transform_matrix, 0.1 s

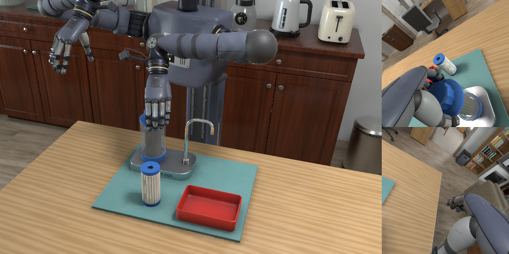R 509 -101 310, 0 0 -100, 100 0 0, 96, tips 15 -12 123, 21 106 124, 4 106 125, -13 107 122, -28 104 102. L 462 147 175, 0 -1 -100, -82 -57 1, 70, tips 15 -5 125, 21 -91 125, 4 -91 125, -13 -84 122, -28 -87 109. Camera 1268 780 760, -73 -45 -51, -54 84 3
right matrix: 0.000 1.000 0.000 0.509 1.000 0.000 -0.001 -0.101 -0.001 0.000 -1.000 0.310; gripper: 0.096; thumb: 0.015 -0.012 0.123; index: 0.021 0.106 0.124; middle: 0.004 0.106 0.125; ring: -0.013 0.107 0.122; little: -0.028 0.104 0.102
left matrix: 0.566 -0.825 -0.002 0.462 -0.825 -0.566 -0.010 0.147 0.007 0.007 -1.000 0.175; gripper: 0.070; thumb: 0.015 -0.005 0.125; index: 0.021 -0.091 0.125; middle: 0.004 -0.091 0.125; ring: -0.013 -0.084 0.122; little: -0.028 -0.087 0.109

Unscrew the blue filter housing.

right matrix: 0.002 1.000 0.000 0.509 1.000 -0.002 0.000 -0.101 0.000 0.000 -1.000 0.310
left matrix: 0.861 -0.508 -0.005 0.462 -0.508 -0.861 -0.003 0.146 -0.002 0.005 -1.000 0.176; gripper: 0.056; thumb: 0.018 -0.046 0.117; index: 0.020 -0.066 0.124; middle: 0.004 -0.078 0.123; ring: -0.012 -0.081 0.121
